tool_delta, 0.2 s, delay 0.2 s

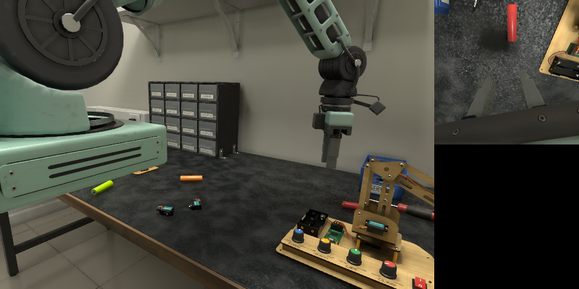R 275 169 586, -1 100 0, -17 0 -99, 38. Camera 1041, 0 22 97, 100 -2 0

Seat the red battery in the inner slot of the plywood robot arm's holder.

R566519520500500520500
